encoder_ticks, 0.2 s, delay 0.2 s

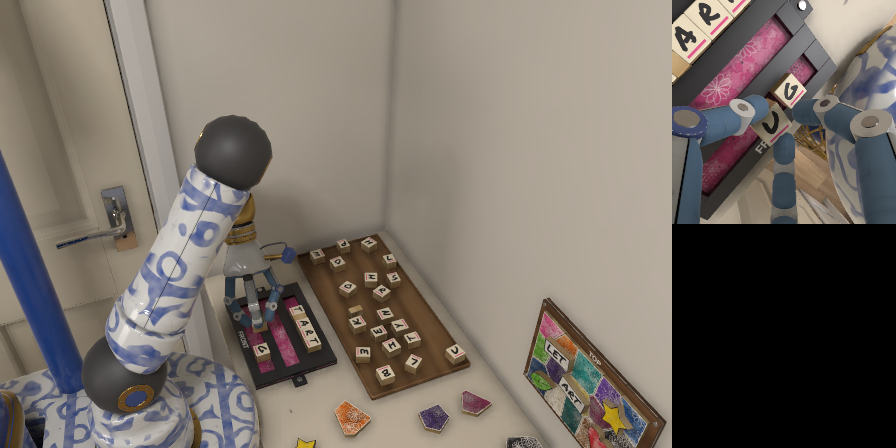R joints -15 33 54 122 -40 73 -111, 262 206 75, 5 -49 -87, -90 -39 17, 24, tips 0 -22 146, 14 8 144, -19 11 147. Torso joints 498. Camera 203 -620 934, 19 76 -62, 97 -25 -1
1879,2429,2666,3439,1589,2882,790,24,0,-22,146,14,8,144,-19,11,147,498

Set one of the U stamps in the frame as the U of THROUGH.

1848,2485,2650,3446,1552,2894,752,9,0,-19,145,13,8,145,-15,7,145,498
